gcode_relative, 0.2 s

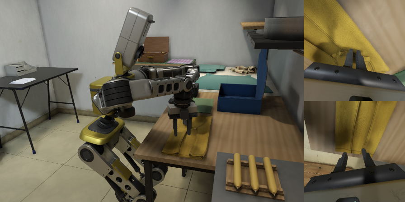R 373 -190 853, 0 0 -100, 91 42 0, 44. L 343 46 786, 0 0 -100, -57 82 0, 10. Base. Camera 545 -1042 1307, -31 89 -34, 95 32 -4

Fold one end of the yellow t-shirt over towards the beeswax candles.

T2 G91 G1 X0.1 Y0.3 Z5.6 A0.0 B-0.1 C-2.5 S15.0
